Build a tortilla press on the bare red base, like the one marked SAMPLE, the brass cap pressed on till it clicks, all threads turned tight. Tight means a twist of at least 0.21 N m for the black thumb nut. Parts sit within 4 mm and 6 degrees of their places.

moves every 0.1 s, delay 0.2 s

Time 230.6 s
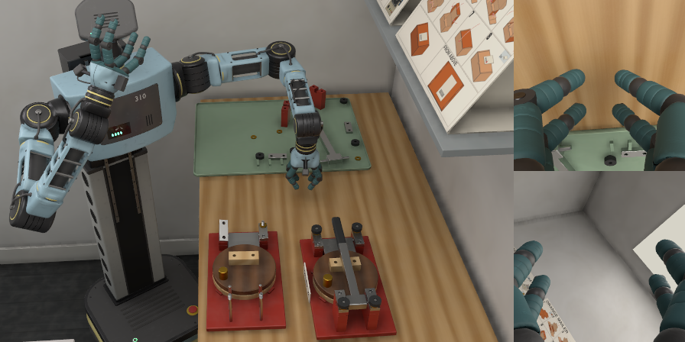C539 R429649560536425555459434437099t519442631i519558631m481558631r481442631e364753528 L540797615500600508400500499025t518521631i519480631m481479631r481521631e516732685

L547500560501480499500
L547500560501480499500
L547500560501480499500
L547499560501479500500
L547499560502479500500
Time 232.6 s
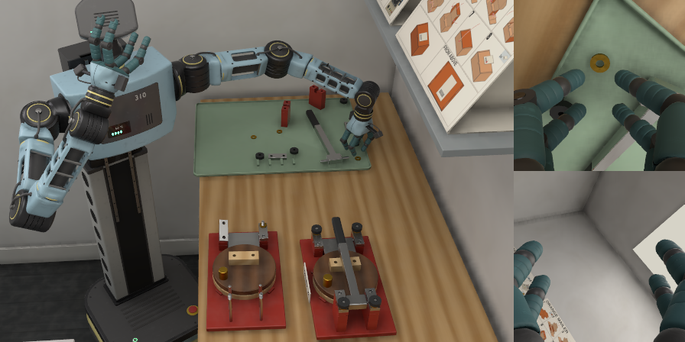C539 R429649560536425555459434437099t519442631i519558631m481558631r481442631e364753528 L583811670494599509420500440025t518521631i519480631m481479631r481521631e515736686

L498503500t500496500i500504500m500505500r500495500
Lt500496500i500504500m500505500r500495500
Lt500496500i500504500m500505500r500495500
Lt500496500i500504500m500505500r500495500
Lt500496500i500504500m500505500r500495500
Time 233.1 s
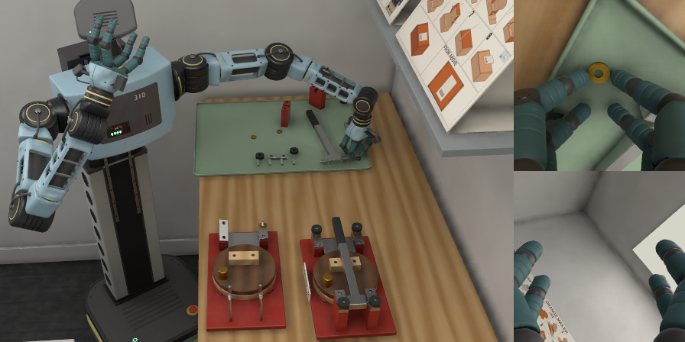C539 R429649560535425555459434437099t519442631i519558631m481558631r481442631e364753528 L582814670494599509420500440016t518516631i519484631m481485631r481515631e516736686

Lt500496500i500504500m500505500r500495500
Lt500496500i500504500m500505500r500495500
Lt500501500i500499500m500505500r500495500
Lt500499500i500503499m500503499r500497499
Lt500495498i500508497m500507496r500493496
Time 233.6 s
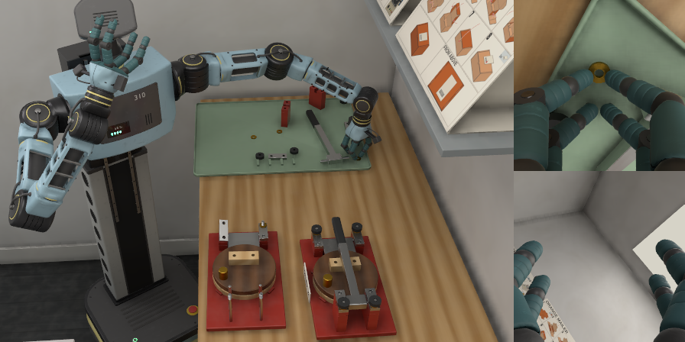C539 R429649560535425555459434437099t519442631i519558631m481558631r481442631e364753529 L583814670494599508420501440009t518512631i519487631m481492631r481508631e516736686

Lt500492497i500513495m500512494r500488494
Lt500492497i500512495m500512494r500488494
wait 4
L499500501
L499495500
L499486500
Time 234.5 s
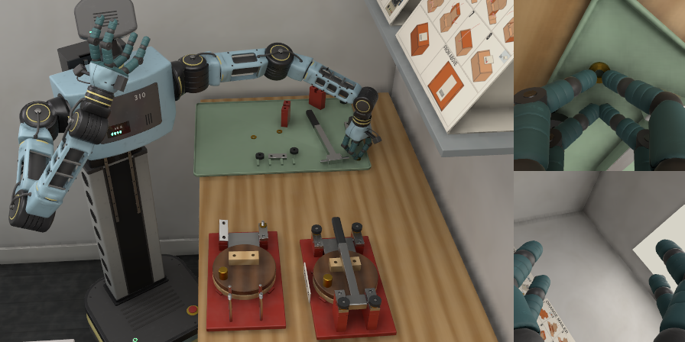C539 R429649560535425555459434437099t519442631i519558631m481558631r481442631e364753528 L583814670494599509420501440004t518510630i519490630m481494630r481506630e516736686

L499468500
L497450500
L494436497500501499500
L489431492500504500500
L476440479499512500500
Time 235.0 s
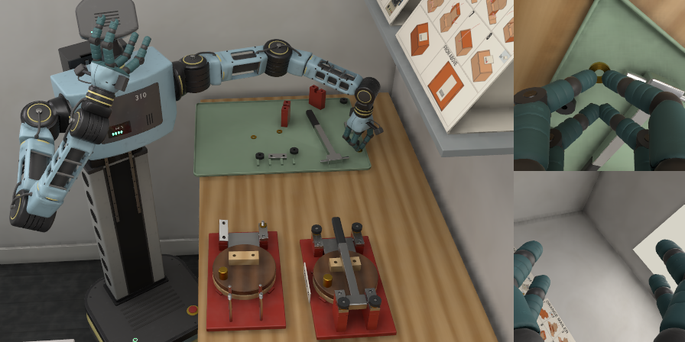C539 R429649560535425555459434437099t519442631i519558631m481558631r481442631e364753528 L582799669495599509420501440004t518510630i519490630m481494630r481506630e514734690

L463455466499519500500
L451474456499525500500e490503517
Re501500500 L445487450498528501500e493506512
L442495447498530501500
L442498446498530501500
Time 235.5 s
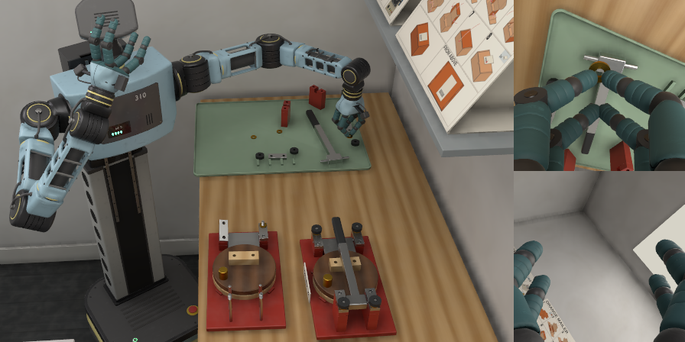C539 R429649560535425555459434437099t519442631i519558631m481558631r481442631e364753528 L567782654498600508406501465003t518509630i519491630m481494630r481506630e509734698

L441500447499530501500
L441500446498530501500
L441500446498531501500
L441500446499531501500
L440499446499531501500
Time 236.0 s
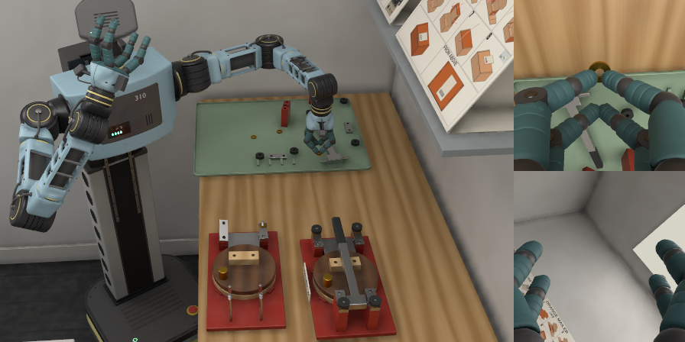C539 R429649560535425555459434437099t519442631i519558631m481558631r481442631e364753528 L543782630502600507401501510003t518509630i519491630m481494630r481506630e510733696

Re499500500 L441499446499530500500e517487464
L441499446499530500500
L441499447500530500500
L441500447500531500500
L441500447500531500500e509485438
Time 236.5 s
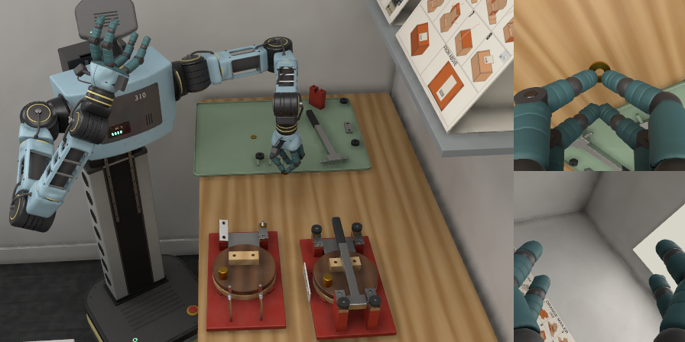C539 R429649560535425555459434437099t519442631i519558631m481558631r481442631e364752528 L518782606506600505415502553003t518509630i519491630m481494630r481506630e518728680

L441500446500531500500e503484431
L441499447501530500500e497485428
L441499447501530499500e491488428
L443501449501529499500e485492430
L454508459500524500500e484499443
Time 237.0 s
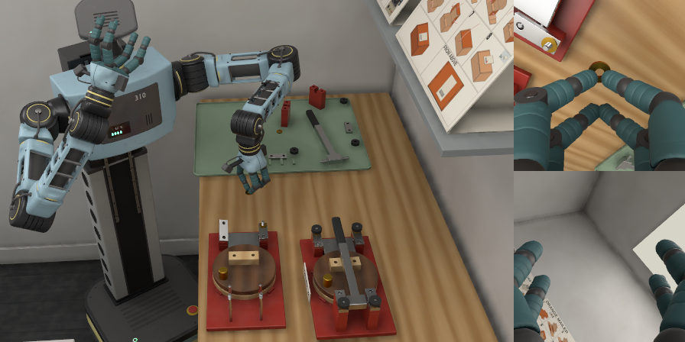C539 R429649560535424555459434437099t519442631i519558631m481558631r481442631e364752528 L494781582509600504448501585003t518509630i519491630m481494630r481506630e519721650

L467514472500517500500e487502461
L482512486e492504478
L492507495
L497502499499501501500t500495498i500508497m500509495r500491495
L499500501t500498500i500504499m500505498r500495498
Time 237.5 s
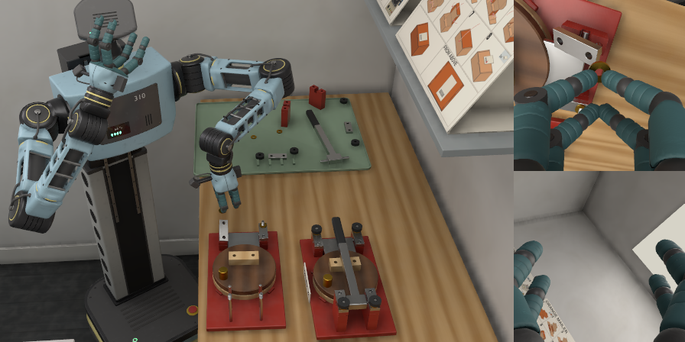C539 R429649559535424555459434437099t519442631i519558631m481558631r481442631e364752528 L481785570511599503469501595003t518509630i519491630m481494630r481506630e514721634

Lt500499500i500503499m500504498r500496498
L501500503
L510502511500495500500
L522504522499488500500
L536506535499481501500
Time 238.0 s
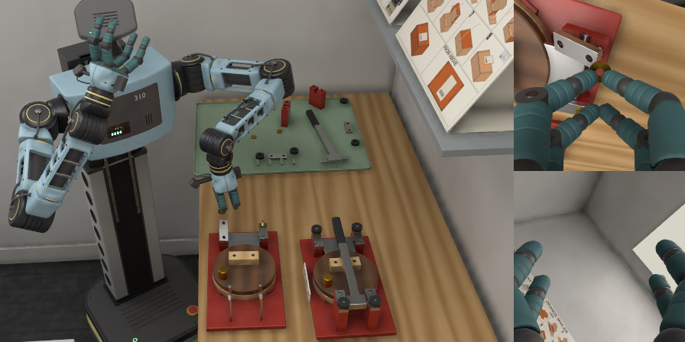C539 R429649559535424555459434437099t519442631i519558631m481558631r481442631e364752528 L482786571510599502468501595003t518510630i519491630m481494630r481506630e515722635

L546508545499476501500
L550510550499473502500t500498499i500503499m500505498r500495498
L551510551499472501500t500497499i500505498m500507497r500493497e506510565
L551510551499472501500i500506498m500508497r500492497e500510564
L551510551500472501500t500496498i500507497m500509496r500491496e495510560
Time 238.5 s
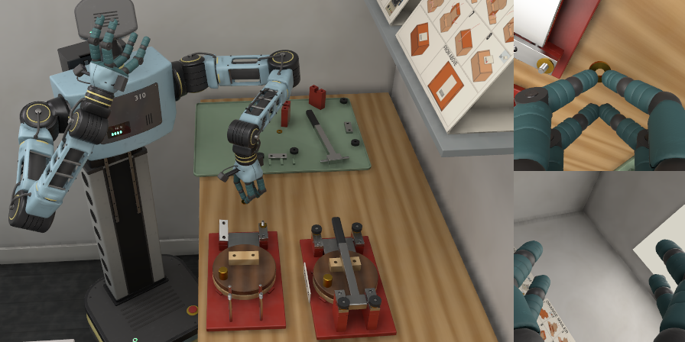C539 R429649560536425555459434437099t519442631i519558631m481558631r481442631e364752528 L501790589507600503438502578003t518510630i519491630m481494630r481506630e520726660

L551510551500472501500t500495497i500508496m500510495r500490495
L551510551500472501500t500494497i500510496m500512494r500489494
L552510551501472500500
L552510551501472500500r500489495
L552510551501472500500
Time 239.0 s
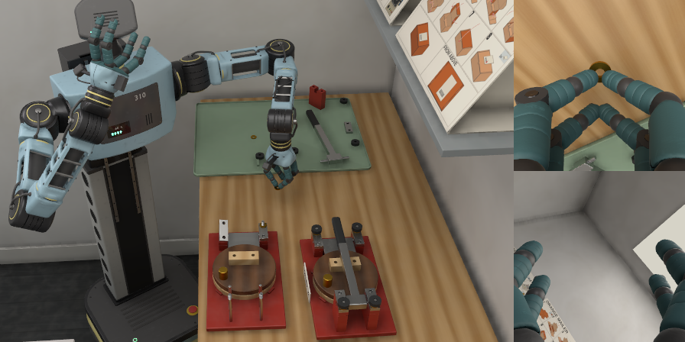C539 R429649560536425555459434437099t519442631i519558631m481558631r481442631e364752528 L523794612503600504411501545003t518510630i519491630m481494630r481506630e516731686

L551510551501472500500
L552510551502472500500
L552509551502472500500
L552509551502472500500
L552509550502472499500
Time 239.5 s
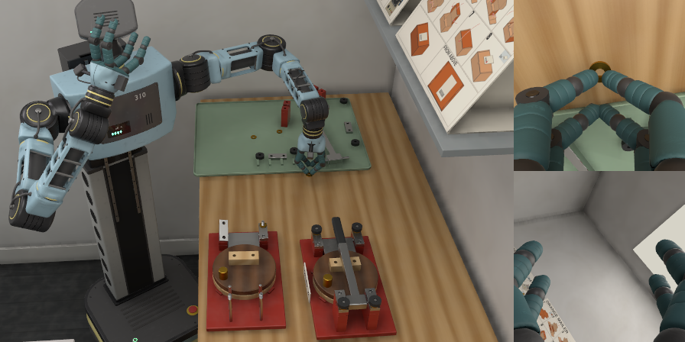C539 R429649560536425555459434437099t519442631i519558631m481558631r481442631e364752528 L546799634499600506400499504003t518510630i519491630m481494630r481506630e510734697

L552510550502472499500
L551509550502472499500
L551509550502472499500
L550509549503473499500
L543507542503477499500
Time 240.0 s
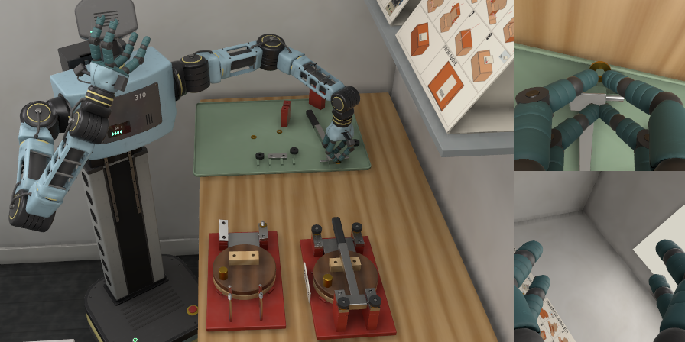C539 R429649560536425555459434437099t519442631i519558631m481558631r481442631e364752528 L569804657495600507408498462003t518510630i519491630m481494630r481506630e510734697

L534505533503482498500
L521502520502489498500
hold
hold
Lt500496499i500506498m500507497r500493497
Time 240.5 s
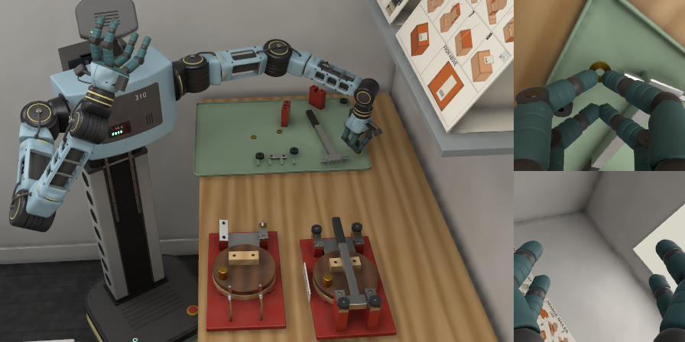C539 R429649560536425555459434437099t519442631i519558631m481558631r481442631e364752528 L583806670493599508420500440003t518510630i519491630m481494630r481506630e515735688

Lt500498500i500503499m500504498r500496498
L499501500
L499509500
L498518500
L498519500
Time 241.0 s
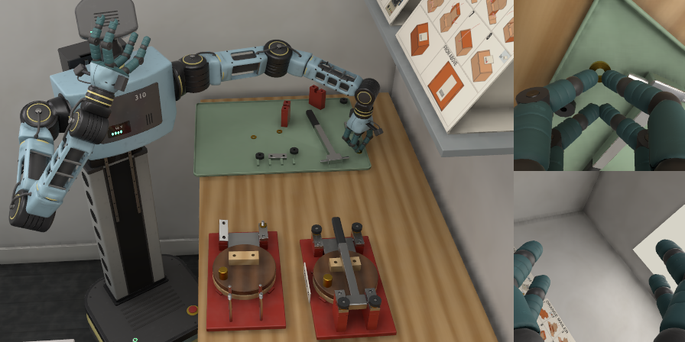C539 R429649560536425555459434437099t519442631i519558631m481558631r481442631e364752528 L583807670494599509420500440003t518510630i519491630m481494630r481506630e515735688

L498516500t500499499
L499508500t500502499i500499499m500500499r500500499
Lt500507500i500493500m500492500r500508500
Lt500510501i500489501m500487501r500513501
L498499500i500490501m500488501r500513501
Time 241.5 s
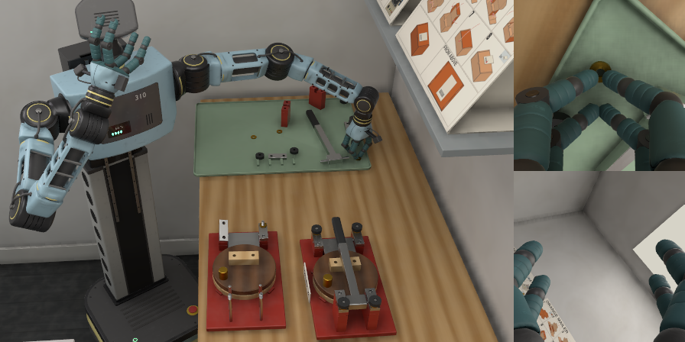C539 R429649560536425555459434437099t519442631i519558631m481558631r481442631e364752528 L583814670494599509420500440006t518512630i519490630m481492630r481508630e516736686

hold
Lm500496500r500504500
hold
hold
hold
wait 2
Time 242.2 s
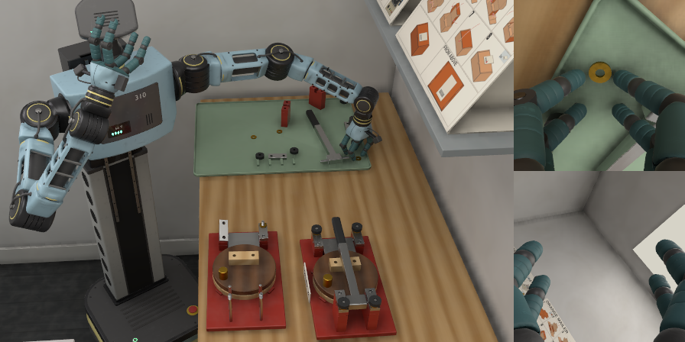C539 R429649560536425555459434437099t519442631i519558631m481558631r481442631e364752528 L583814670494599509420500440024t518520631i519480631m481480631r481521631e516736686

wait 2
L499493500
L498486500
L498482501
L496482499500502500500t500506500i500495500m500495500r500505500
L487483488500511502500
L476484475501523504500
L464482461501536506500
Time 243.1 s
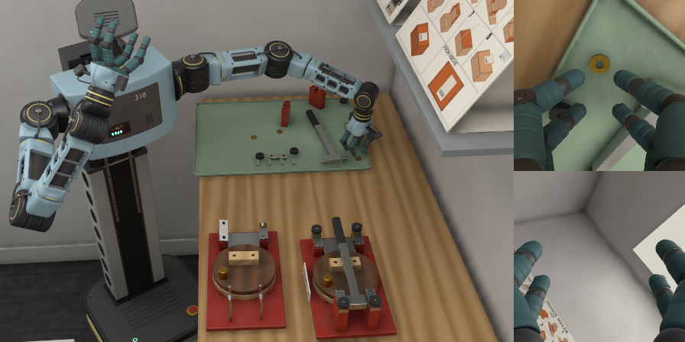C539 R429649560535425555459434437099t519442631i519558631m481558631r481442631e364752528 L582808670494599509419500441029t518523631i519478631m481477631r481523631e514735689

L455480451501545507500i500499500
L450478446501550509500
L448477445500552510500
L448477444500552512500
L447478444500552513500
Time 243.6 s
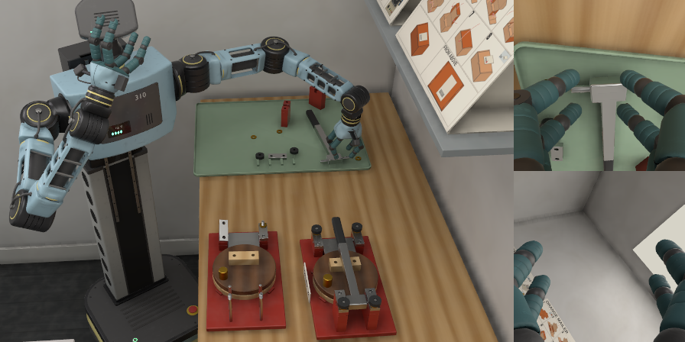C539 R429649560535425555459434437099t519442631i519558631m481558631r481442631e364753528 L566800650492599515400492497035t518526631i519475631m481475631r481525631e513734692

L447479444499552514500
Re500500500 L447481443499551515500e512494467
L446486443499552516500e513494460
L446491442498552516500e512493453
L445496442498552517500
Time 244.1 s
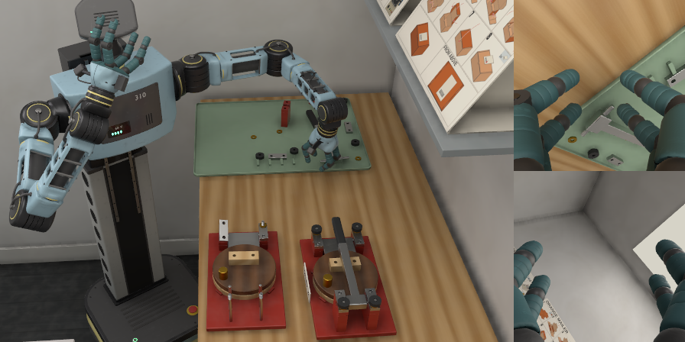C539 R429649560535425555459434437099t519442631i519558631m481558631r481442631e364752528 L544791626488597522431476568035t518526631i519475631m481475631r481526631e518732681

L445499441497552518500
L444500441497552519500
L444500441496552520500
L444500441496552521500e493502433
L445500442496551522500e487504431
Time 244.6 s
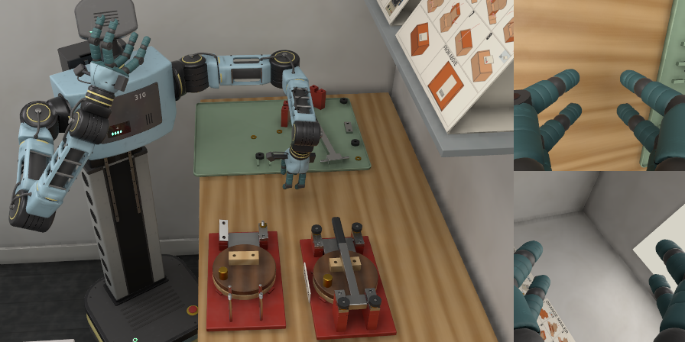C539 R429649560535425555459434437099t519442631i519558631m481558631r481442631e364752528 L521790600485594530507470595035t518526631i519475631m481475631r481526631e520731656

L445500442495551523500e480504430
L444501442494550524500
L444500441494549524500
L445501443494548524500
L452500450494542522500
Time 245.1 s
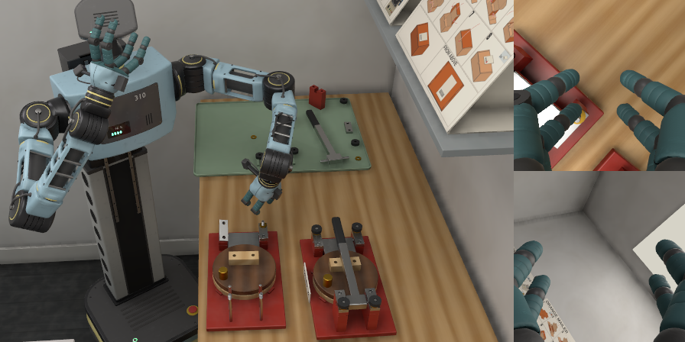C539 R429649560535424555459434437099t519442631i519558631m481558631r481442631e364752528 L498790574480590538579491561035t518526631i519475631m481475631r481526631e511734626

L461501461495533518500
L475500477496520511500
hold
hold
L499500501499501501500
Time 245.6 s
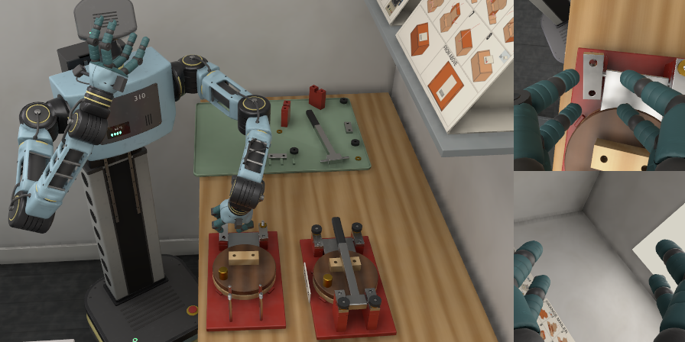C539 R428649559535424555459435437099t519442631i519558631m481558631r481442631e364752528 L481790556478587544597518514035t518526631i519475631m481475631r481526631e497737608

hold
hold
L497509506501500500500
L495517510502500500500e502507504
L495521512e503509503
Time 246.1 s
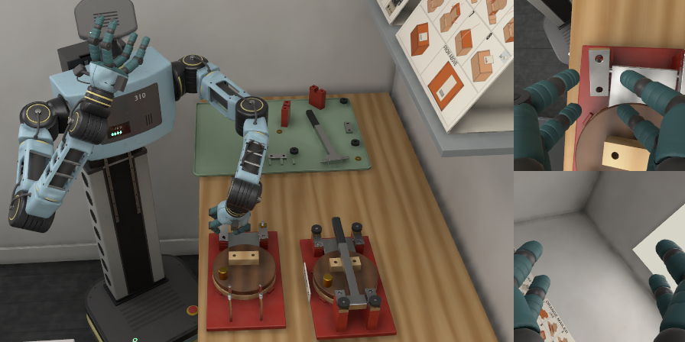C539 R429649559535424555459434437099t519442631i519558631m481558631r481442631e364752528 L480790555477587543597519512035t518526631i519475631m481475631r481526631e497737608

L495518511501499500500e504507505
L496515510501499500500e503508504
L497511508t500495500i500504500m500505500r500495500e502505503
L497507505
L498503503i500504500m500505500r500495500
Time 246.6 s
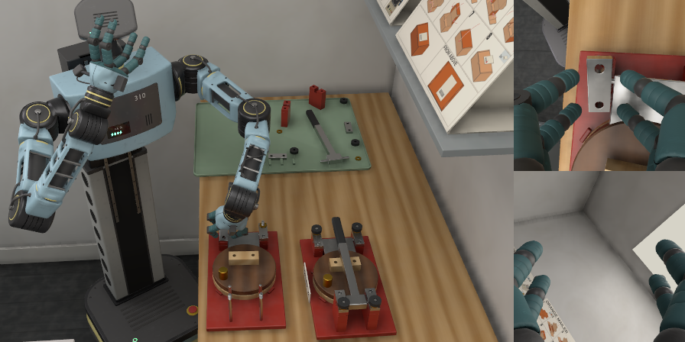C539 R429649559535425555459434437099t519442631i519558631m481558631r481442631e364752528 L479798560477586545597519514035t518526631i519475631m481475631r481525631e499740611

Lt500495500i500504500m500505500r500495500
Li500504500m500505500r500495500
Lt500495500i500504500m500505500r500495500
Lt501500500i500502500m500500499r500500499
Lt500492497i500513496m500514495r500487495
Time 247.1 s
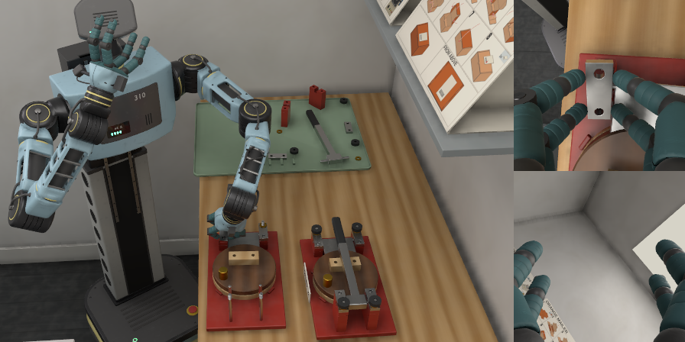C539 R429649559535425555459434437099t519442631i519558631m481558631r481442631e364752528 L478799560477586545597519514022t518518631i519480631m481481631r481519631e499741611

Lt500484493i500525489m500527488r500475488
Lt500478489i500533482m500535481r500466482
Li500532482r500468482
L501496501t500484493r500474485
L501491500499500500500t500487494i500531481m500532480r500476487
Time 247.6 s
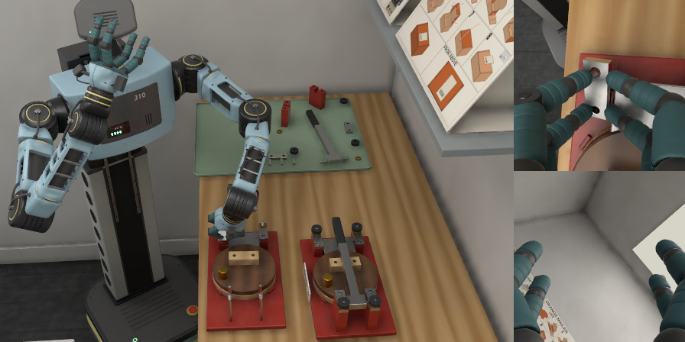C539 R429649559535425555459434437099t519442631i519558631m481558631r481442631e364752528 L478799560477586545597519514010t518511628i519485630m481485630r481511628e499741611

L500486501495501498500t500488495m500533479r500478488
L499483503489501495500
L497480506482501492500
L496479509477502489500
L495478510474502488500
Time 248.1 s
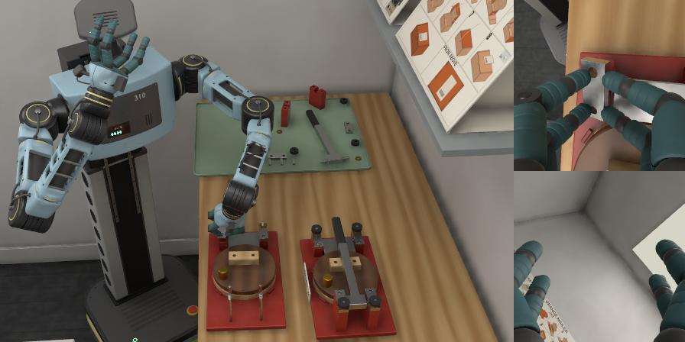C539 R429650559535424555459434437099t519442631i519558631m481558631r481442631e364752528 L478795560481590538598516511009t518510627i519485631m481485631r481510627e504737616

L495480510474502488500e523484535
L496489508479502491500e516489526
L497499506486502494500e509496516
L498504503t500488495i500532479r500478489e504500508
hold
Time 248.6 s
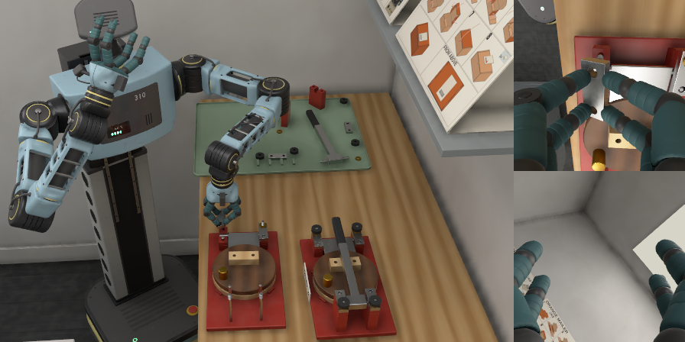C539 R429649560535425555459434437099t519442631i519558631m481558631r481442631e364752529 L477788563498600504600501505009t518510627i519485631m481485631r481510627e513731629

L499500501
hold
L499499502
L500499503500500501500
L502500512500500507500t500488495m500534478r500478489
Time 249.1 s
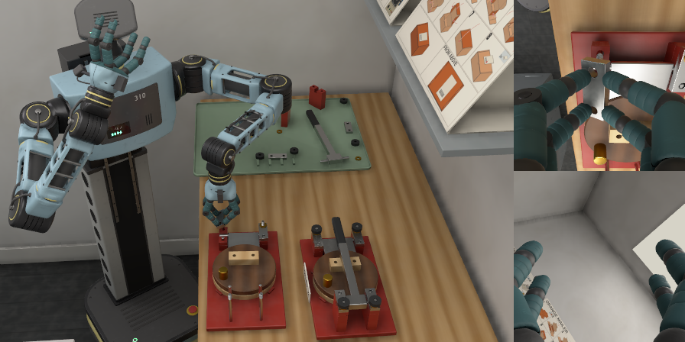C539 R429649560535425555459434437099t519442631i519558631m481558631r481442631e364752528 L477789563500600500600500505009t518510627i519485631m481485631r481510628e514731630

L504501522499500514500
L506502530499500519500
L507503534499499521500
L507505535500499522500
L506509533500500521500
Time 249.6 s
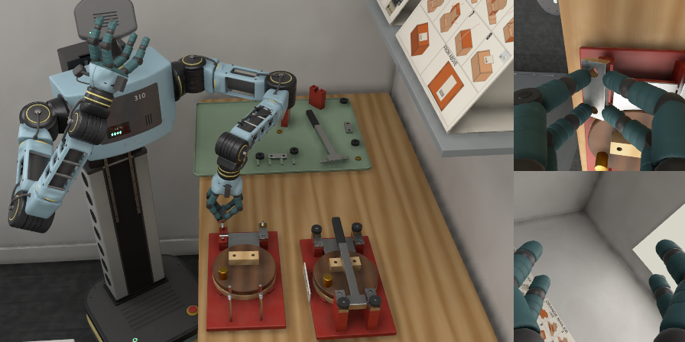C539 R429649560536425555459434437099t519442631i519558631m481558631r481442631e364752528 L478790572480598499598520505010t518511628i519485630m481485631r481510628e518735643

L505515529500500518500
L503522525500500514500
L502528520500500509500
L501532515
L499534512t500489496i500532479r500478489
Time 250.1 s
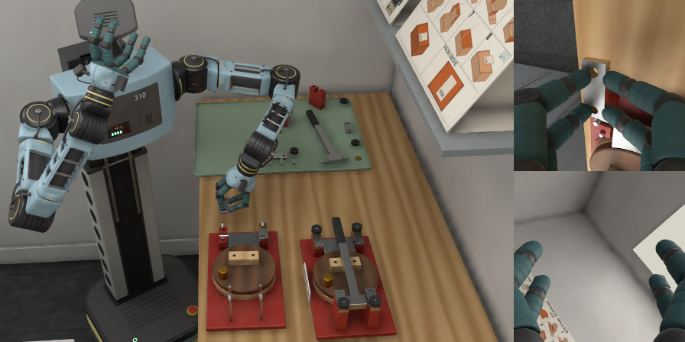C539 R429649560536425555459434437099t519442631i519558631m481558631r481442631e364752528 L480797584456590498590544505010t518511628i519485630m481485631r481510628e520741660

L499534510e499507504
L499531509
L499527507
L499520505
L499514502t500490496i500525486m500526485r500482492
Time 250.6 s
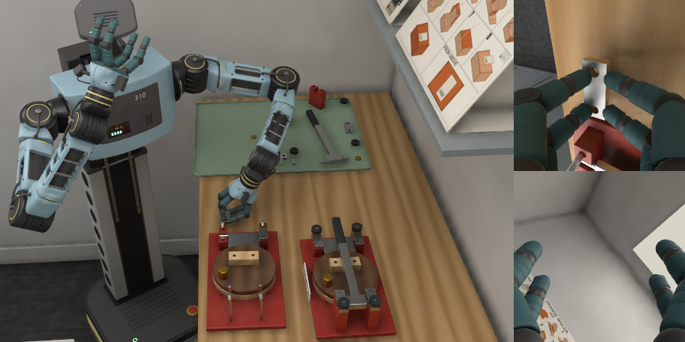C539 R429649560536425555459434437099t519442631i519558631m481558631r481442631e364752528 L480812588455589498589545505010t518511628i519485630m481486631r481511629e520744662

L499507501t500497499i500509496m500510496r500494498
Lt500501500i500499500m500499500r500501500
Lt500503500i500497500m500497500r500504500
Lt500506501i500495500m500495500r500506501
Lt500515502i500489500m500489500r500515502
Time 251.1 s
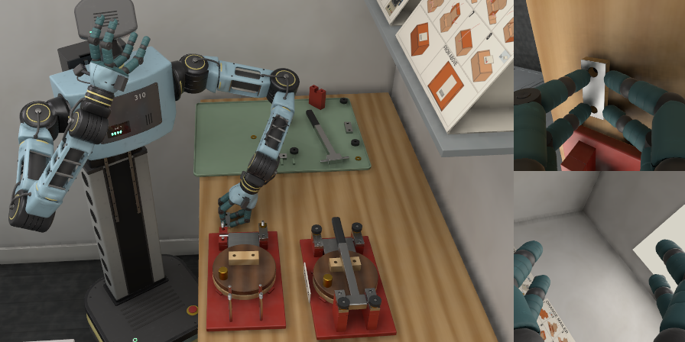C539 R429649560535425555459434437099t519442631i519558631m481558631r481442631e364752528 L480815589455589498589545505012t518512628i519484630m481484631r481511628e519746662

Lt500519503r500519503
Lt500521503m500493500r500521503
Lt500521503r500521503
Lt500521503i500499501r500521503
L503506501t500521503i500499501r500521503
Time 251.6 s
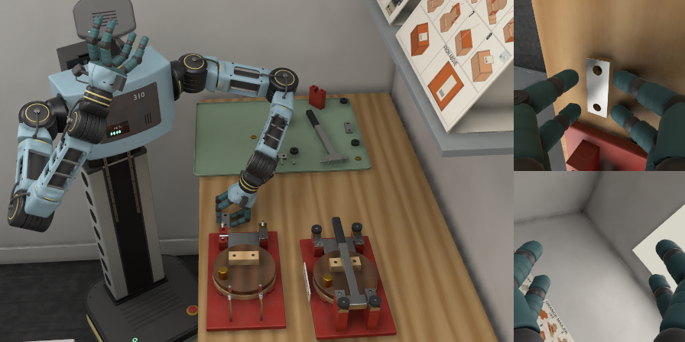C539 R428649560535424555459434437099t519442631i519558631m481558631r481442631e364752528 L479814588455589498589545505032t518521628i519473630m481473631r481520629e519745662

Lt500521503r500521503
Lt500522503r500522503
Lt500523503r500523503
Lt500523503r500523503
Lt500524503r500524503
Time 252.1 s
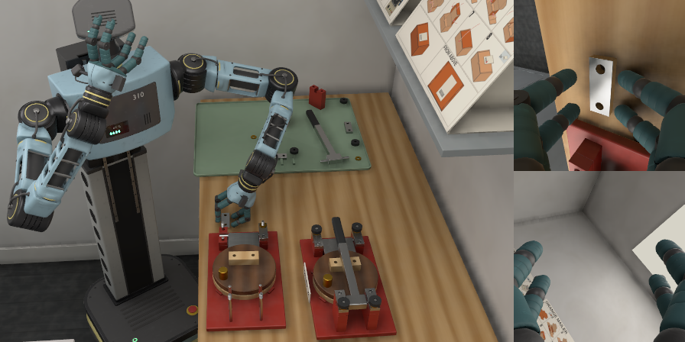C539 R428649560535424555458434437099t519442631i519558631m481558631r481442631e364753529 L478813588455589498589545505036t519524630i519472631m481473631r481523630e519745662

L505508501t500524502r500524502
L507502501t500525502r500524502
L509496502500500499500t500512502i500502500m500501500r500511502
L506491502500500492500t500498500i500507499m500506499r500496500
L500487502500500484500t500487497i500513497m500512497r500483496
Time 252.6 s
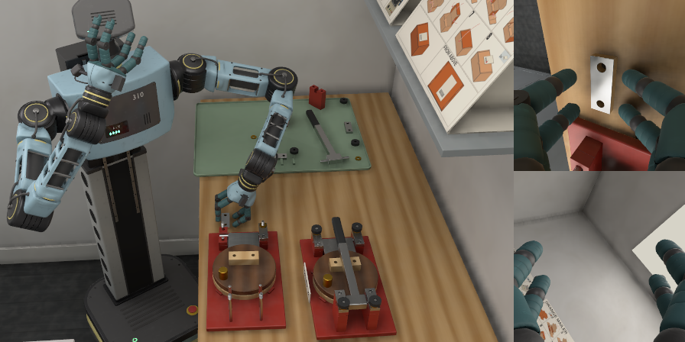C539 R428649560535424555459434437099t519442631i519558631m481558631r481442631e364753528 L479812588456590498590544505043t519531632i519473631m481473631r481531632e519745662

L492483502500500478500t500479495i500521493m500521494r500472492
L488483501501500474500t500499500i500496501m500497501r500500499
L488485501501500474500i500490502r500509502
L490488500500500476500
L495492500500500484500
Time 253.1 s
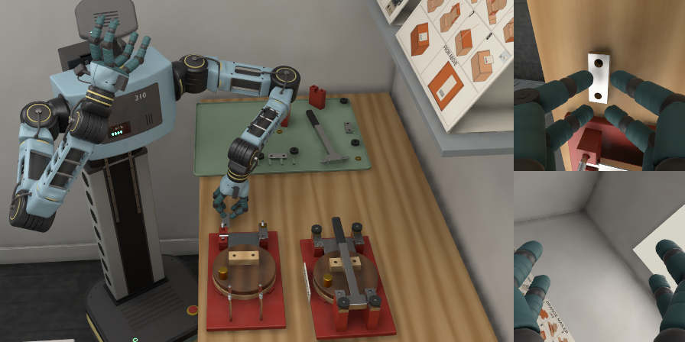C539 R429649560535425555459434437099t519442631i519558631m481558631r481442631e364752528 L478807589486599500599514505026t519522631i519480630m481481630r481519629e520741657

hold
L499499501
Lm500499500
hold
hold
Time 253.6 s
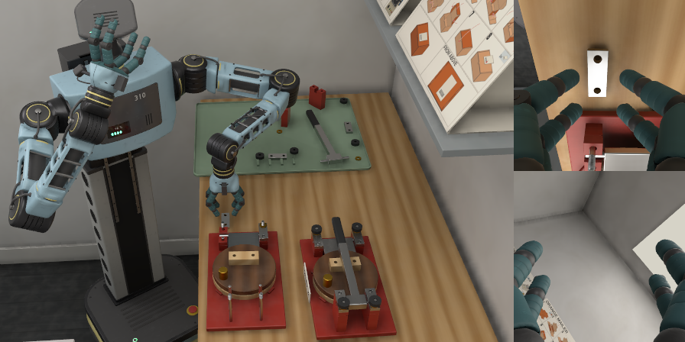C539 R429649560535425555459434437099t519442631i519558631m481558631r481442631e364752528 L477805589500600500600500505035t519525631i519475631m481475631r481525631e520740652

L498510501
L498520501500501500500
L498525501
L498523501
L499518501
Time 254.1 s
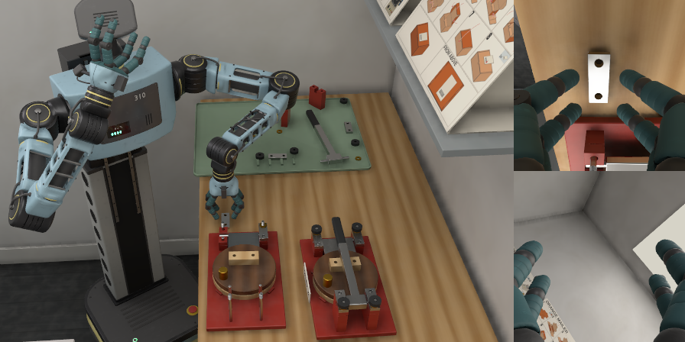C539 R429649560535425555459434437099t519442631i519558631m481558631r481442631e364752528 L477810589500600500600500505035t519525631i519475631m481475631r481526631e519743651

L499514501t500495500i500504500m500505500r500495500
L499508501
Lt500495500i500504500m500505500
Lt500495500i500504500m500505500r500495500
Lt500495500i500504500m500505500r500495500
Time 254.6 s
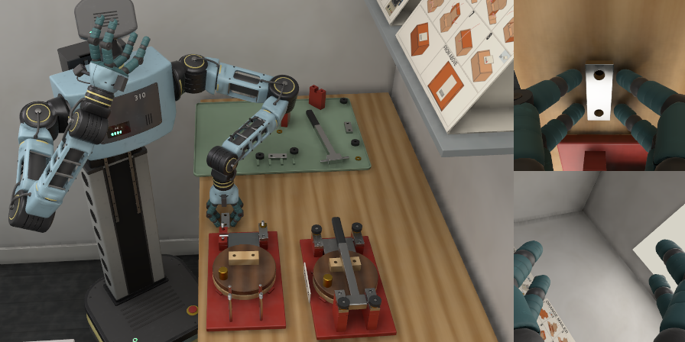C539 R429649560535425555459434437099t519442631i519558631m481558631r481442631e364752528 L477815589500600500600500504028t519522631i519478631m481479631r481521631e519745651

Lt500495500i500504500m500505500
Lt500494500i500504500m500501500r500501500
Lt500497499i500502500m500504499r500496499
Lt500494498i500508498m500510497r500490497
Lt500491496i500514495m500515494r500484494
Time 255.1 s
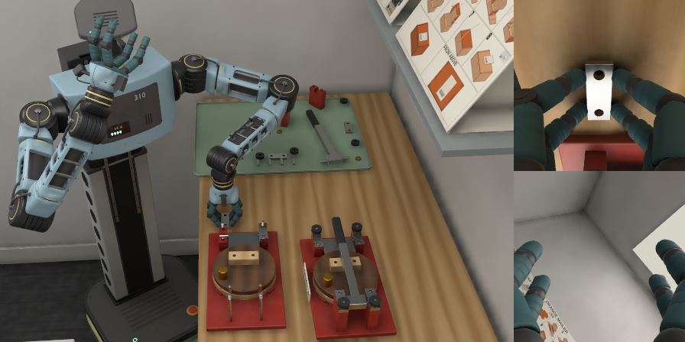C539 R429649560535425555459434437099t519442631i519558631m481558631r481442631e364752528 L477815589500600500600500504021t519518632i519481631m481481632r481519631e519745651

Lt500490496i500515494m500516494
hold
L500500501
L500494500t500492497
L500485498
L499468491
L499452485
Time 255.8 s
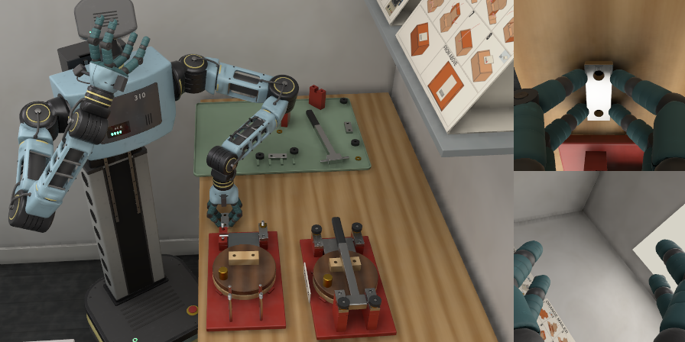C539 R429649560535425555459434437099t519442631i519558631m481558631r481442631e364752528 L477815589500600500600500504019t519517631i519482631m481482631r481517631e519744651

L498439479
L498434473e497472475
L498445460e492477464
L498464449e486486455
L498489451e485496459
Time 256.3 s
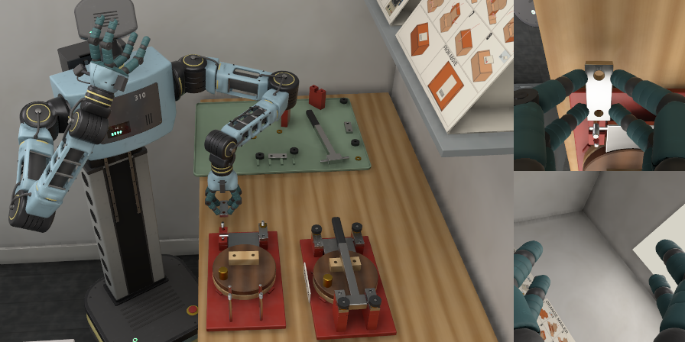C539 R429649560535425555459434437099t519442631i519558631m481558631r481442631e364752528 L477792580500600500600500504019t519517631i519482631m481482631r481517631e518735642

L498507462
L499511479
L500507492
hold
hold
